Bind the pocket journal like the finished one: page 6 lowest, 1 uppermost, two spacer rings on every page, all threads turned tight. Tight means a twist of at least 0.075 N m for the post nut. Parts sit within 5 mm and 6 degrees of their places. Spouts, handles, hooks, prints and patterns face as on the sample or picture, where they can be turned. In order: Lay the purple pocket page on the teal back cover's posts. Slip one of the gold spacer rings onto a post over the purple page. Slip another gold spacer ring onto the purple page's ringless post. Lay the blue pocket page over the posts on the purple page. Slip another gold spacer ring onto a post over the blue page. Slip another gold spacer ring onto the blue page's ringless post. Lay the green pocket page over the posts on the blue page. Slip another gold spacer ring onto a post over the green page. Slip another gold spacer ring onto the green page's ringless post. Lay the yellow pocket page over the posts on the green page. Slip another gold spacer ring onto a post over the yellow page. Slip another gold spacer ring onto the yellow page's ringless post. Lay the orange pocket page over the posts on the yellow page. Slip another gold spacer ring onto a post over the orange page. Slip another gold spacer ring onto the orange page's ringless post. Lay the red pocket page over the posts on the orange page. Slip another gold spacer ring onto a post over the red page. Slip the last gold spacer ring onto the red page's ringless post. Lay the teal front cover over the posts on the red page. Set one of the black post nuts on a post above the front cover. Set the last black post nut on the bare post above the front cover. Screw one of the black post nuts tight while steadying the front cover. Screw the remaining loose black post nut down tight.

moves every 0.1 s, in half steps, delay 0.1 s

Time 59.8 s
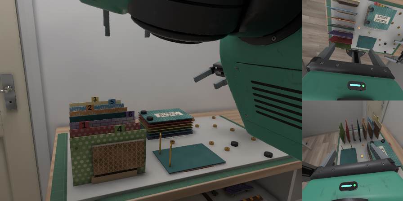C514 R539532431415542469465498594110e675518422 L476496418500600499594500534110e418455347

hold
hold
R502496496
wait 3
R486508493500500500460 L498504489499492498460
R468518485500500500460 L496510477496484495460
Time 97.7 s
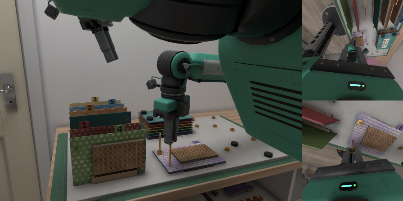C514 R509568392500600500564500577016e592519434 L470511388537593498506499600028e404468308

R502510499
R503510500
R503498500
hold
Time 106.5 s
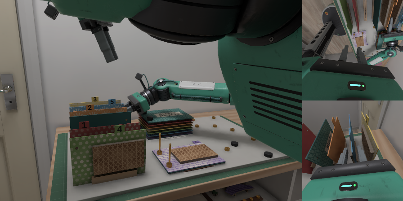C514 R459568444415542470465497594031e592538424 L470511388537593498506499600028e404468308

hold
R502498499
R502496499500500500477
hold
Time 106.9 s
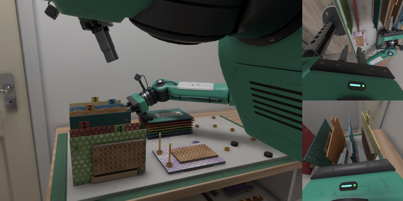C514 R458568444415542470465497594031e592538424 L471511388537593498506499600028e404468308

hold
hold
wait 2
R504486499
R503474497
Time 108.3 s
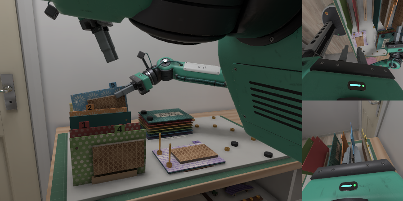C514 R463544445415542470466497594010e601527433 L470511388537593498506499600028e404468308

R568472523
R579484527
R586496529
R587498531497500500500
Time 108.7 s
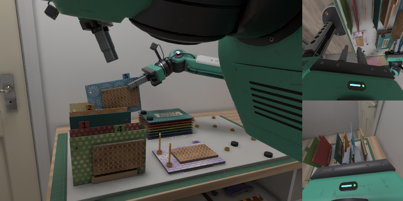C514 R478539450415542470466497594010e615526435 L470511388537593498506499600028e404469308

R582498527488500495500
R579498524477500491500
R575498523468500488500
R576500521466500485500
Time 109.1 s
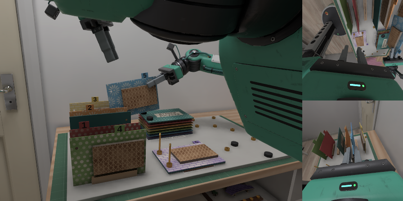C514 R494539455416542466466509594010e626526435 L471511388537593498506499600028e404469308

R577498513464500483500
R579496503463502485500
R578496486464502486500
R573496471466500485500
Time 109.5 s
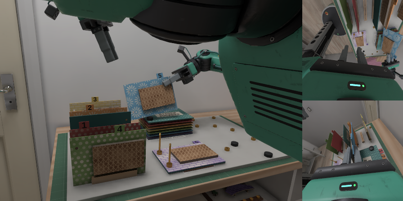C514 R508539458420542457469533589010e633525435 L470511388537593498506499600028e404469308

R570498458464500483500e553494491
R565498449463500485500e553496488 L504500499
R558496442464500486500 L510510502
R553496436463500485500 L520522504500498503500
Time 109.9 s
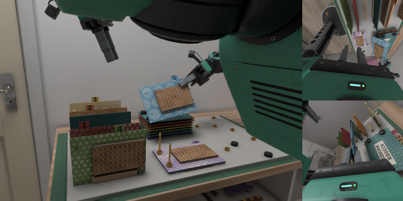C514 R523539449424537446476561576010e648524432 L471512388537593498506499600028e404469309

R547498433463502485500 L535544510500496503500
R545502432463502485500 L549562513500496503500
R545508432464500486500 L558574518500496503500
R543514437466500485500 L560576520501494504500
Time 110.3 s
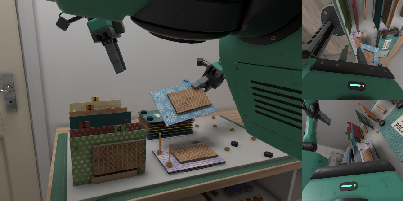C514 R532539437426531440484579560010e656525429 L477520390536593498504500600028e404470314

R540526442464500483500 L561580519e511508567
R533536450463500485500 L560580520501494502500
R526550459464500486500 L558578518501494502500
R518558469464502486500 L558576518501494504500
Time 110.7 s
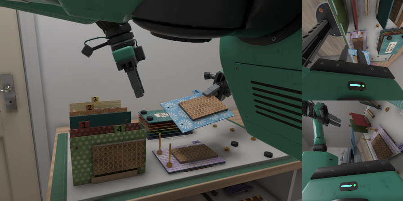C514 R540545424429521433495594534010e665530422 L491539395533594500500500600028e408473331

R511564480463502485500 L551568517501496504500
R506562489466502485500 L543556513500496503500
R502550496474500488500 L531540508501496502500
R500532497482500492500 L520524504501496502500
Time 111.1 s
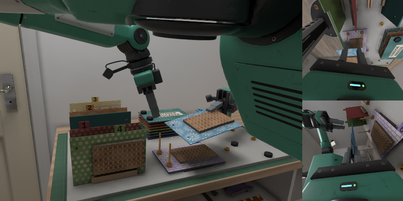C514 R542557420430511430504599512010e664535419 L500551398531595501497500600028e411477342

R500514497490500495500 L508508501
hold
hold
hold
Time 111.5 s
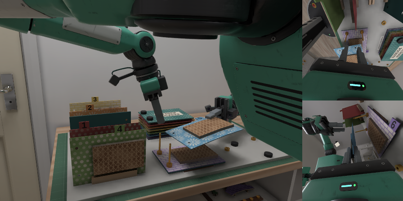C514 R542562420430508429508600503010e662537418 L502555399531595502496500600028e413478345

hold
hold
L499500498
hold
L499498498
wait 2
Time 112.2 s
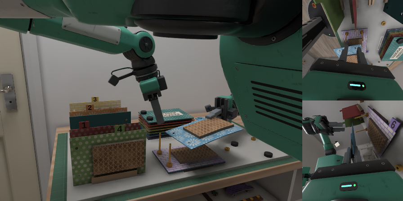C514 R542562420430508429508600503010e662537418 L502555399531595502496500600028e412478345

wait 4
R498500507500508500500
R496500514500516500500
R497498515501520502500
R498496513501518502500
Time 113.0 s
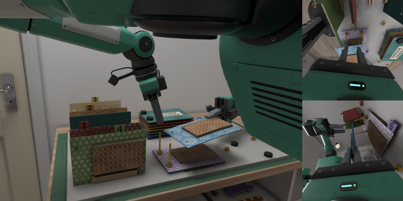C514 R542562422426508433508600503010e664537417 L502555399531595502496500600028e412478345

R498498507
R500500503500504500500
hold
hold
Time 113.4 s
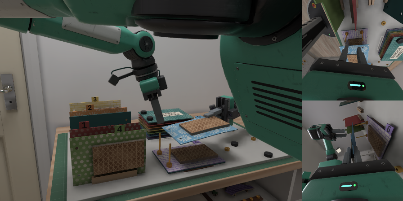C514 R541562424421508439508600503010e666537416 L502555399531595502496500600028e412478345

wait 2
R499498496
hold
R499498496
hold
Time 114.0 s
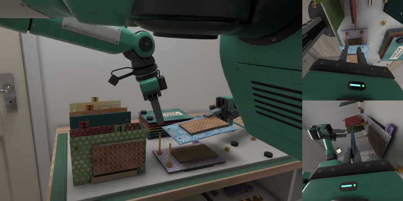C514 R541562424421508439508600503010e666537416 L502555399531595502496500600028e412478345

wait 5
R490498495
R479500491
R471502488
R470504489e475504511
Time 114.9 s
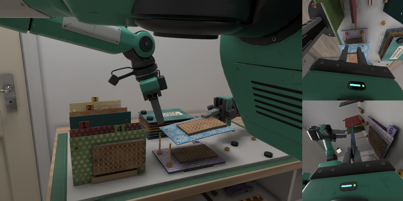C514 R538562423421508439508600503010e665538416 L502555399531595502496500600028e412478345

R477508491
R488512495
R496518495
R500516497
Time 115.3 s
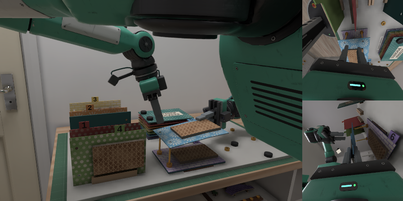C514 R534564422421508439508600503010e661539417 L502555399531595502496500600028e412478345

R500516497
R500512497
R500506497
hold
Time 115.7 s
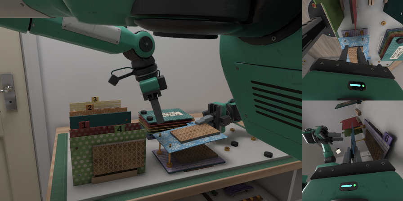C514 R534568421421508439508600503010e660541417 L502555399531595502496500600028e412478345

hold
R502498499
hold
hold
R501498502
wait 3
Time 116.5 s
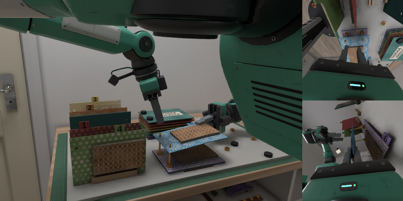C514 R534568422421508439508600503010e660541417 L502555399531595502496500600028e412478345

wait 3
R500506497502500499500
R500512497502500496500
R499518496503500492500
R497520497504500489500
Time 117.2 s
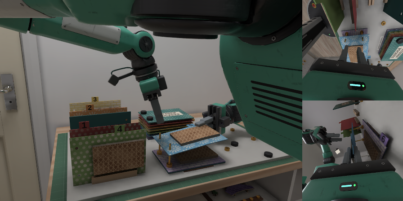C514 R534570422421511439511599504010e659541417 L502555399531595502496500600028e412478345

R497522497505500488500
R497522497505500488500
R497516497505500490500
R499510496502500493540
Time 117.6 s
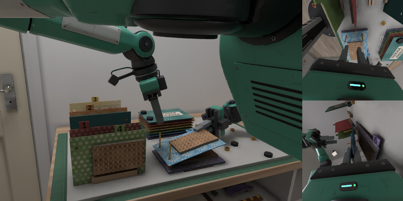C514 R533574421422519440518598507010e659539418 L502555399531595502496500600028e412478345

R500504497502500496540
R500498497502500499538
hold
R502498499
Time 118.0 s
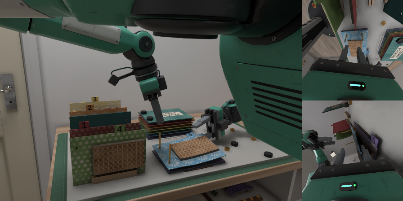C514 R533575421423521440521598508052e658539419 L502555399531595502496500600028e412478345

hold
hold
hold
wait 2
R512498508 L495504510501504507500
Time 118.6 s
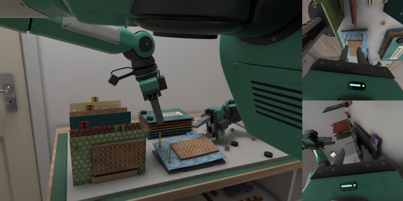C514 R533575421423521440521598508052e659539419 L502555399531595502496500600028e412478345

R527498519 L487510525503510516500e515486532
R539500530 L483516541504516523500
R546500535 L479518552506518529500
R544500533 L476522555506520532500
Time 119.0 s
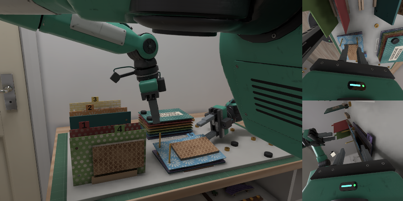C514 R539575426423521440521598508052e661537419 L499557405519598502504498600028e415476351

R540498528 L472520556507520533500
R528498518504496499500 L472522553507520533500e543486558
R521500509511490498500 L472526553507522533500e544488557
R518500503520484496500 L473530552506522534500e547496557
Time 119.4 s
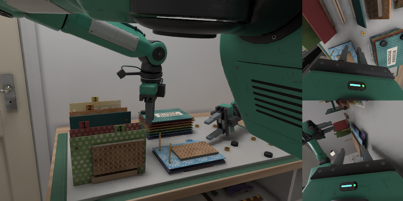C514 R547576431425524439521597511052e664534419 L493563418494600506522495598028e425473365

R518500500529480494476 L475536548506520534500e548502556
R517502496530476492500 L479542540507520533500
R518500493530476492500 L481546533508520530500
R516498488530476492500 L486552523505516524500
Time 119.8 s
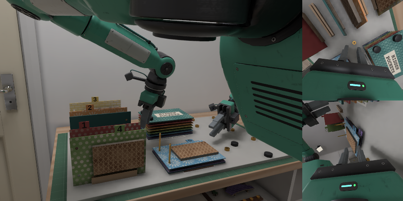C514 R551576431436540434522591534028e664529423 L488572428472595513537498593028e435475376

R515498487530476492500 L491552513503510516500
R514498488530476492500 L495544504502506509500
R514498488530476492500 L499530498e512518511
R514498485533474493500 L500514497e509508508
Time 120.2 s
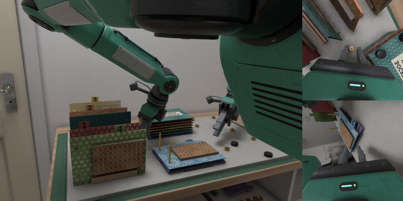C514 R554576429450558435519580557028e663523426 L487582430466593516542500591028e439480380

R514498485533474493500
R511498488530476492500 L500498497
R511498488530476492500
R511498488530476492500
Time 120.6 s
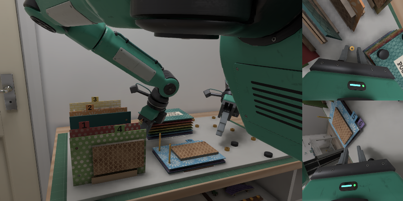C514 R556576427465574443511564576028e662518429 L487582430466593516542500591028e439480380

R511498488530476492500
R509498489530476492500
R511498488530476492500
R509498489530476492500e486476515
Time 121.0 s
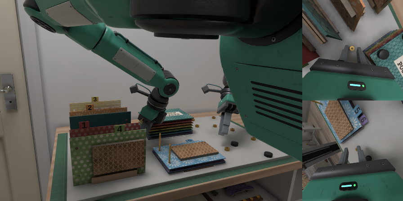C514 R558576426477586454502548588028e661515431 L487582430466593516542500591028e439480380

R509498489530476492500
R509500489530476492500
R511502491530476492500
R511502491530476492500
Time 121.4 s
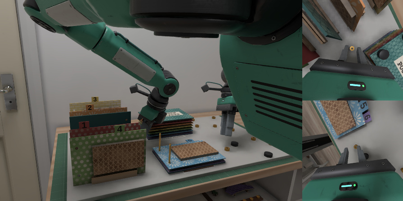C514 R560576424489595471488528595028e659511434 L487582430466593516542500591028e439480380

R509504492530476492500
R508510493532476494500
R506512498529476494500
R504512499522482495500
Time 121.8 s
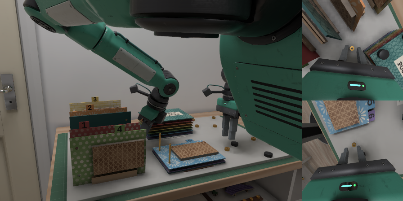C514 R562578423498600493470506595028e654509436 L487582430466593516542500591028e439480380

R503514497515488495500
R500518497
R500522497
R502514499
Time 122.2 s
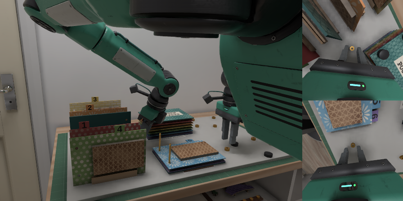C514 R562581423500600500465500594028e653510436 L487582430466593516542500591028e440480380

R502504499
hold
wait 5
L502510499
L502522499
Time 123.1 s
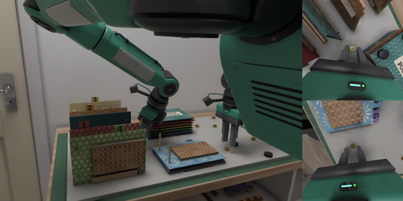C514 R562583423500600500465500594028e653511436 L487582430466593516542500591028e440480380

L503530497
L503530497
L502520499
L500508497
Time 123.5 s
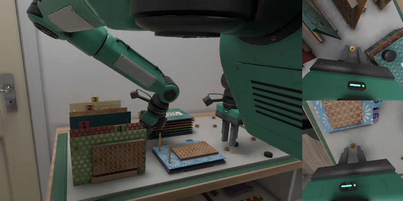C514 R562583423500600500465500594028e653511436 L488588430466593516542500591028e441484381

hold
L500500497500500500484
hold
hold
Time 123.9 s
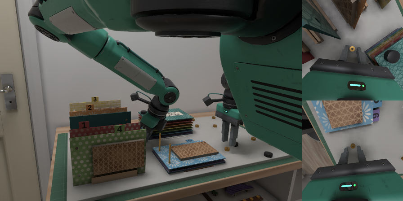C514 R562582423500600500465500594028e653511436 L488589429465592516542500591019e441485381

hold
L499496498
L500484497
L502468496e497478500
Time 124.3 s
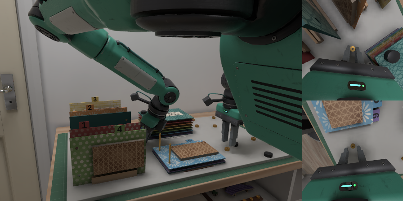C514 R562583423500600500465501594028e653511436 L488589430466593516542500591016e441484381

R500498497e498498501 L505446490500494500500e497466497
Re498498501 L510430481500490500500e495460494
L521426466500484500500e495462494
L532430451500480500500e502466499
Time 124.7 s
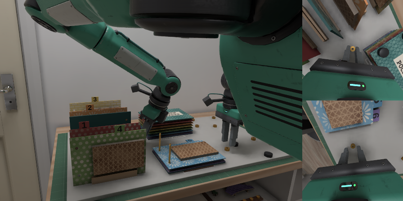C514 R562583423500600500465501594028e653510436 L489577427465593515537499593016e439476380

L540438439500480500500e507470502
L546446434500480500500e510478505
L543464437500480500500e513488509
L536480447499482498500
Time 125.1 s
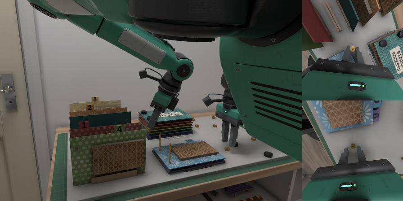C514 R562583423500600499465501594028e653511436 L496566417464593510525499597016e440472380

L521498466497488500500
L508512485
hold
L500504497
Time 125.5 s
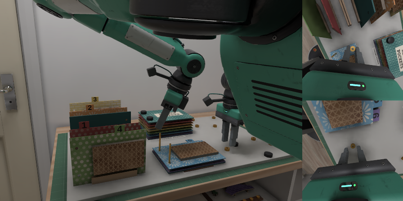C514 R562583423500600500465500594028e653510436 L501565409463593506516501599016e442473382

L500498497
hold
hold
hold
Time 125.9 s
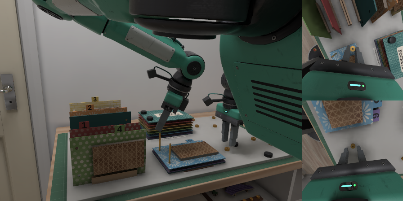C514 R562583423500600500465500594028e653510436 L501566409463593506517500599016e442473382

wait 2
L500500497
L503504497
L506506498
L509506498
L506508498
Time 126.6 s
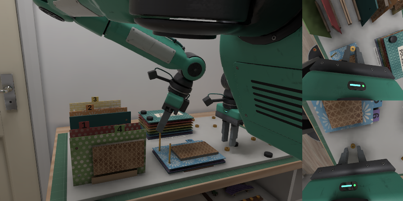C514 R562583423500600500465500594028e653510436 L502567409463593506517500599016e443473382

L503510497
L500510497
L500510497
L500512497
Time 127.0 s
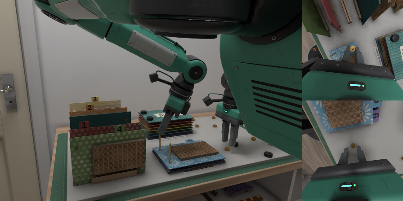C514 R562583423500600500465500594028e653510436 L503569409463593506517500599016e444475383

L499512498
L499510498
L500508497
L500506497
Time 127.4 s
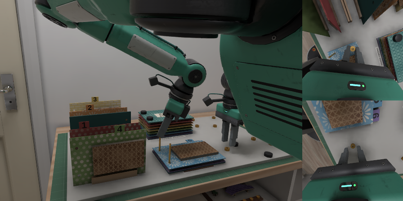C514 R562583423500600500465500594028e653510436 L503571409463593506517500599016e444477383

hold
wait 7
R497498497
hold
hold
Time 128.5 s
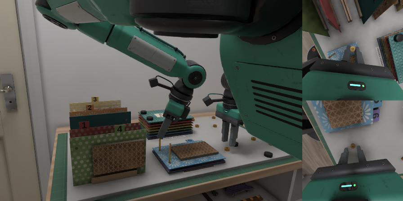C514 R562583423500600500465500594028e652510436 L503572409463593506517500599016e444478383

hold
R499510498 L500512497
R499524498 L500528497e508516506
R497530497 L500544497
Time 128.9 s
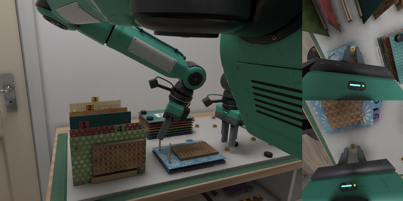C514 R562585423500600500465500594028e652512436 L503575409463593506517501599016e445479384

R497528497501500502500e496510498 L500548500e501546502
R499518498e496508498 L499540498502500499500e495552494
R499506498 L499526498e493544492
R497500497 L500512497
